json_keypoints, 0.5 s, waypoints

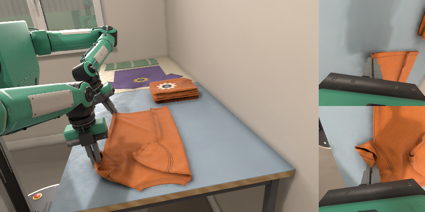R 361 -310 32, 6 0 -100, 100 0 6, 4. L 427 27 32, 41 0 -91, 90 -13 41, 3. Base. Camera 461 -898 428, 17 90 -40, 97 -22 -9
{"right": {"points": [354.5, -310.6, 151.8, 349.0, -310.0, 31.3, 373.3, -310.1, 32.7]}, "left": {"points": [377.4, 27.7, 141.3, 437.4, 25.6, 36.8, 416.6, 28.6, 27.3]}, "base": [0.0, 0.0, 0.000]}

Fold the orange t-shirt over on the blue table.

{"right": {"points": [355.8, -305.2, 151.9, 350.4, -304.6, 31.5, 374.2, -304.7, 32.8]}, "left": {"points": [370.0, 37.8, 137.4, 429.5, 36.3, 32.7, 411.5, 38.7, 24.4]}}
